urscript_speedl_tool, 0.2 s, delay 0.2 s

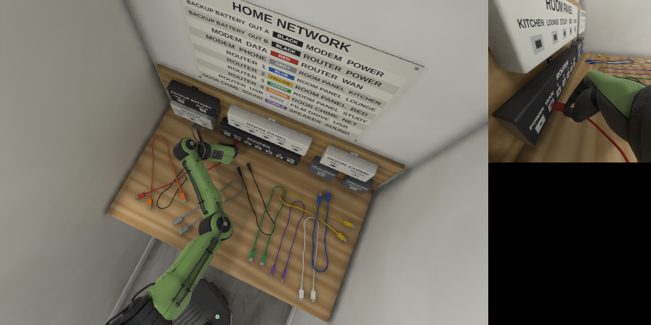R -51 1194 453, 29 82 49, 90 -6 -42, 0, tips 15 39 123, 17 54 124, 7 44 65, -10 41 57. Base. Camera 2063, -1 95 31, 100 1 0

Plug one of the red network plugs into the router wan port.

speedl(in_tool([0.000, 0.000, 0.000, 0.00, 0.00, 0.00]), a=5)
rq_move(255)
set_thumb([-0.006, -0.028, 0.024])
set_index([-0.006, 0.024, 0.026])
set_middle([0.000, 0.000, 0.000])
set_ring([0.000, 0.005, 0.000])
set_base([0.000, 0.000, 0.00])
